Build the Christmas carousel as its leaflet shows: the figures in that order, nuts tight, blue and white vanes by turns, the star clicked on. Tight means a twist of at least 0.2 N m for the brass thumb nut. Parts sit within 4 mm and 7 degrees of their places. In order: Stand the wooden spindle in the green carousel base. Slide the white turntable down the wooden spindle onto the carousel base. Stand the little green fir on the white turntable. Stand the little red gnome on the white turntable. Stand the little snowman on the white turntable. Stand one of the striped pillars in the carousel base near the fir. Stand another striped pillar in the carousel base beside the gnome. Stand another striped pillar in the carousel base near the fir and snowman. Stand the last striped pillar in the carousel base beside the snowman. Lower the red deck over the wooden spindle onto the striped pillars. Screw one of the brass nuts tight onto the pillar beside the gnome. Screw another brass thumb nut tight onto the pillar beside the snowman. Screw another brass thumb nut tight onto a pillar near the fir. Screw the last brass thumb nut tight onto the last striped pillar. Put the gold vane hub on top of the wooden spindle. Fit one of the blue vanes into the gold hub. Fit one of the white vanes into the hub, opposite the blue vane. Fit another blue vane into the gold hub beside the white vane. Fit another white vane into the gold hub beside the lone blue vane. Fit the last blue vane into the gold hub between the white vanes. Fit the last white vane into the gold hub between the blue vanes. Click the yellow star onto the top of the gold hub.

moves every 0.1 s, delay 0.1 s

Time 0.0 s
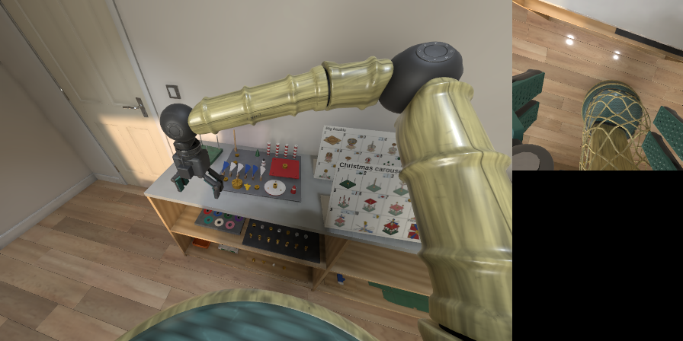C541 R459603339499600500598501478112e577522332 E513541

hold
B500500502
B500500508
B500500515
B500500523
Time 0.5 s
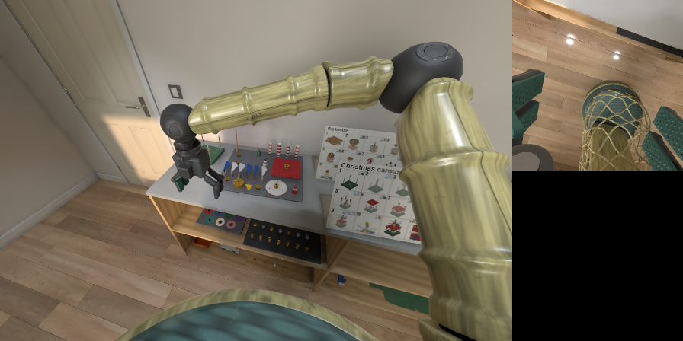C541 R459603339499600500598501478112e577522332 E513541

R499500500 B500500531
B500500538
B500500545
R499500499 B500500551
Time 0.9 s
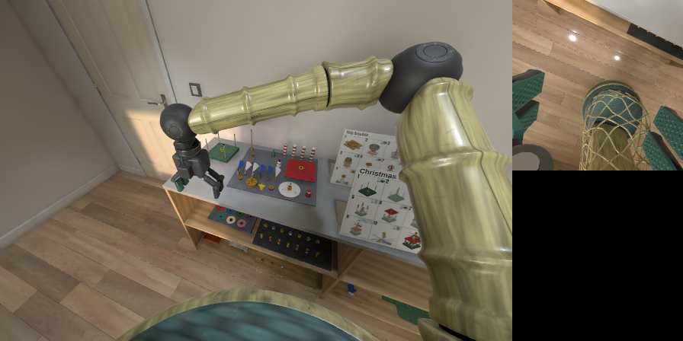C541 R459603339499600500598501478112e579522331 E513541

B500500557
B500500563
R499500500 B500500568
B500500572
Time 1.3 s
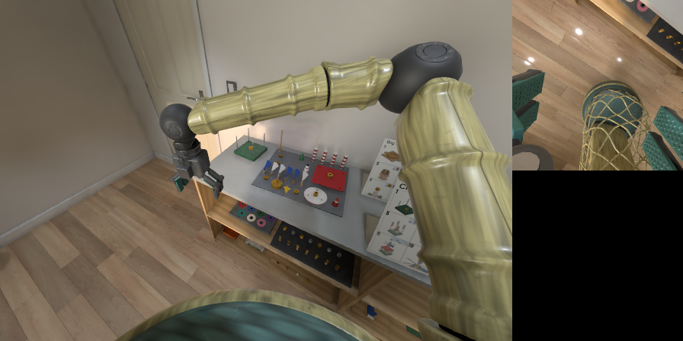C541 R458603339499600500598501478112e579522330 E513541

B500500575
B500500578
B500500581
R499500500 B500500582
